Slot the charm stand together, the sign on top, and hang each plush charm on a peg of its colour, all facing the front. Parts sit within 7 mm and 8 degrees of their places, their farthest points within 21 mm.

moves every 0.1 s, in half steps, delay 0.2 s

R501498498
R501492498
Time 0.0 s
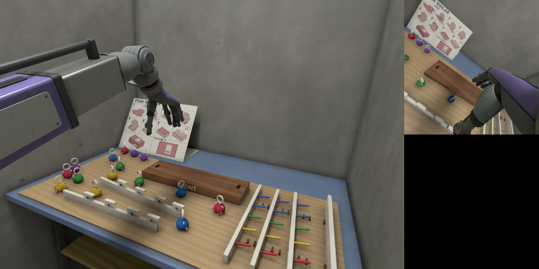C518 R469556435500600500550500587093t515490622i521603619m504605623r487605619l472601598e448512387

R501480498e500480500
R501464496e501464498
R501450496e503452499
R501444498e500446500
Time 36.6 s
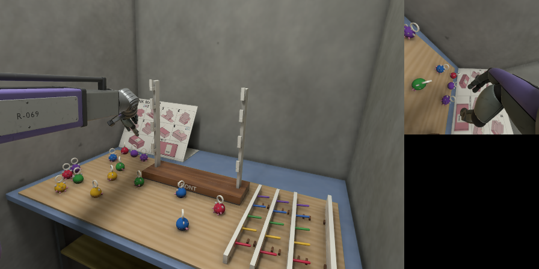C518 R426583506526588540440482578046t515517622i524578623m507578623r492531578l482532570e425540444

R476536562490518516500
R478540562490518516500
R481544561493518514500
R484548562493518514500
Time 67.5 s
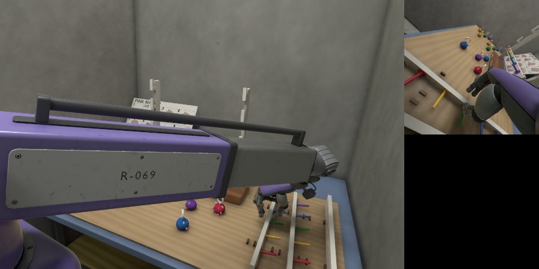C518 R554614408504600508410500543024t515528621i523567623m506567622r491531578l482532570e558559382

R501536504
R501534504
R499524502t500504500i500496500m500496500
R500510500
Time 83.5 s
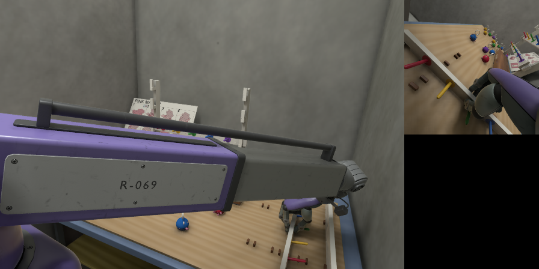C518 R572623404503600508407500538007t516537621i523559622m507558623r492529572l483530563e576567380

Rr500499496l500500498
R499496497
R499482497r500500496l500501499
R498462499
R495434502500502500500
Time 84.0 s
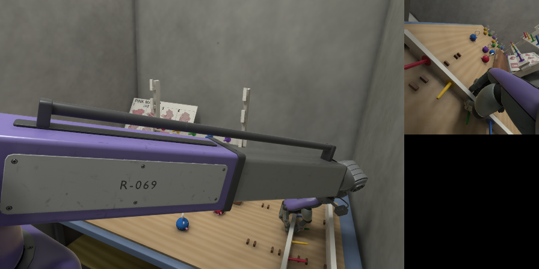C518 R572623403503600508407500538007t516537621i523559622m507558623r492528567l483530558e576567380

R485416505500506500500
R464414517500518500500t501514495r500500497l500500499
R443426531501530498500
R429436539501536498500
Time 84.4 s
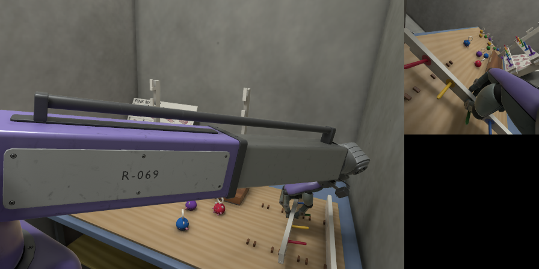C518 R570609405503600508409500541007t516537621i523559622m507558623r492528566l483531557e574556380

R424440541502536501500
R427442540502536501500
R426440542503538499500
R426442542501538498500
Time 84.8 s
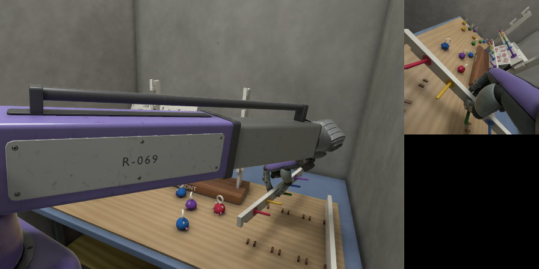C518 R555595413506600507422500563007t516536621i523559622m507558623r492528564l483531556e558544381

R427442540500538500500
R424442541502538501500
R427442540503538499500
R427442540503536499500
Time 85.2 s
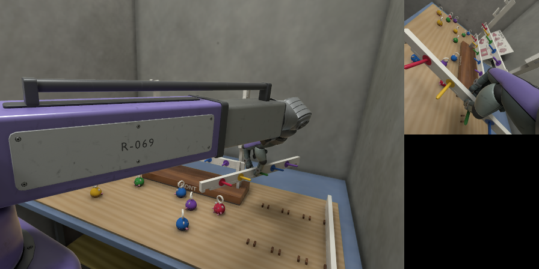C518 R540583422508600504443501582007t516536621i523559622m507558623r492528564l483531556e538533383

R427442540503536499500
R427442540502538501500
R427442540502538501500
R426442542503538499500
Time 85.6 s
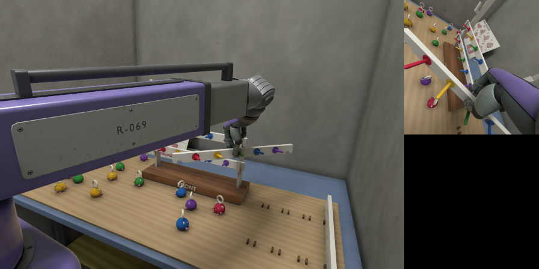C518 R523570432510599502471501596007t516536621i523559622m507557623r492528564l483531556e512521387

R426442542501538498500
R427442540500538500500
R427440540502538501500
R428442540503538499500
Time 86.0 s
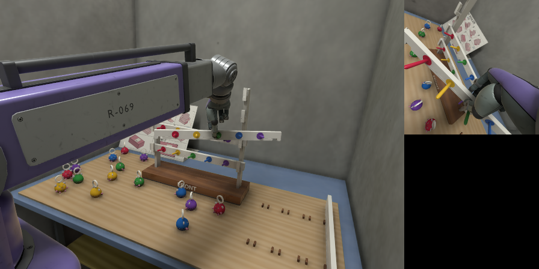C518 R507558441511599499499501600007t516536621i523559622m507557623r492528564l483531556e492511393

R428442542501538498500
R428442540500536500500
R431444539502536501500
R448454539502530501500
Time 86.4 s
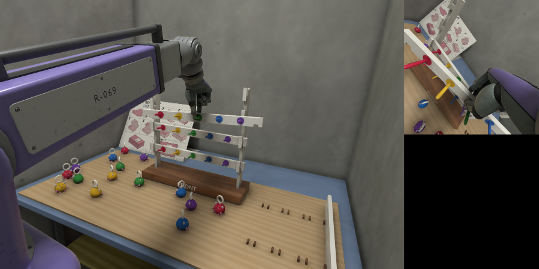C518 R494547450512599497523501597007t516536621i523559622m507557623r492528564l483531556e478504399

R467466539502522501500
R489480538500512500500t499514494l501500501
R504488536500506500500
R512494532
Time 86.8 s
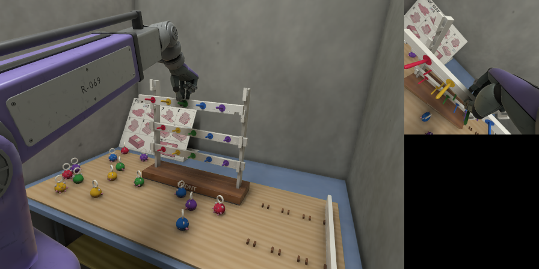C518 R484539458511599495541500591007t516536622i523559622m507557623r492528564l483531556e464496409

R514498526
R510498514
hold
hold
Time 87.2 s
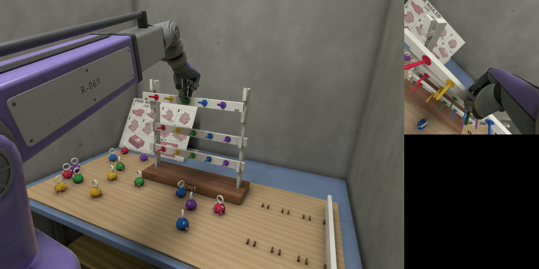C518 R486538465511599495543500590007t516536621i523559622m507557623r492528564l483531556e465494417

hold
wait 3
R503498497
R504498495
hold
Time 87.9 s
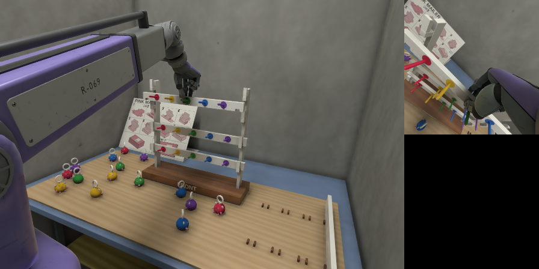C518 R486538465511599495543500590007t516536621i523559622m507557623r492528564l483531556e466494418

hold
hold
R503496499500496500500
R506496500502494501500
R508496501502494501500
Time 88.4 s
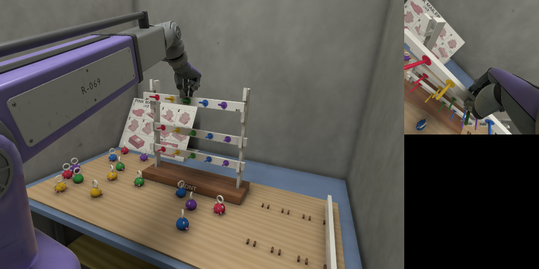C518 R487538465511599495542500591007t516536621i523559622m507557623r492528564l483531556e466494417

R508498501502494501500
R506498500502492501500
R506498500502494501500
R504496499502496501500
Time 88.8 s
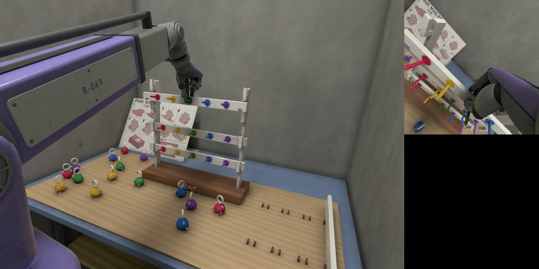C518 R488538466511599497537499593007t516536621i523559622m507557623r492528564l483531556e469494417

hold
hold
hold
hold
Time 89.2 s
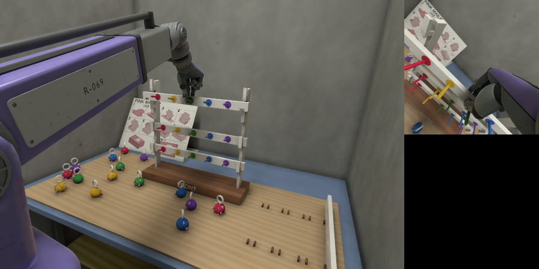C518 R488538466511599498535498594007t516536621i523559622m507557623r492528564l483531556e470494417

R504498508499500502500
R507498515
R510498520
R512498519
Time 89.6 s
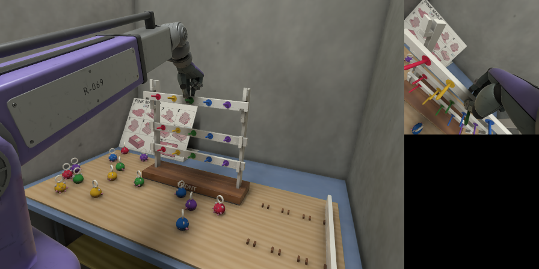C518 R489538468510599497535499594007t516536621i523559622m507557623r492528564l483531556e470494418

R512498519
R510498519
R507504515
R507512509
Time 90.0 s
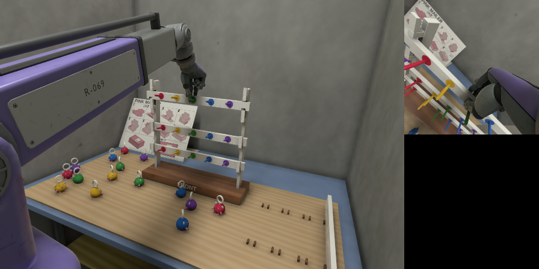C518 R491538473510599497535499594007t516536621i523559622m507557623r492528564l483531556e472494423

R505520504
R503524499
R501524498
R501520498
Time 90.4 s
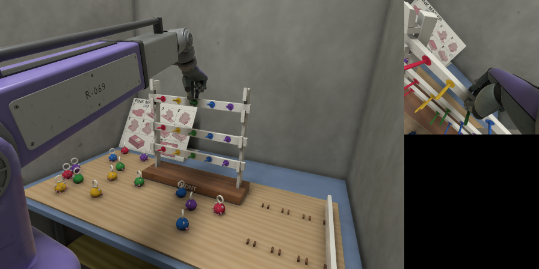C518 R492542475510599497535499594007t516536621i523559622m507557623r492528564l483531556e473496425

R501514498
R503512499
hold
R501502498
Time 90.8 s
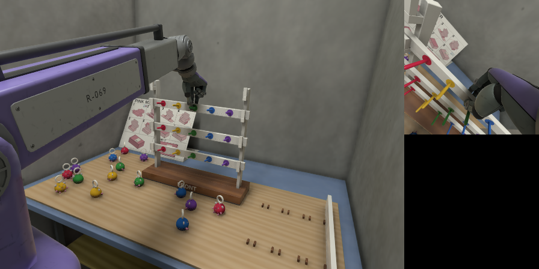C518 R492546475510599497535499594007t516536621i523559622m507557623r492528564l483531556e473501425

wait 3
Rt500507498i500497500m499495498
Rt500501500i500501500m500501500r500499500l500500499
Rt500499500r500499500l500500499
Ri500501500r500501500l500500501
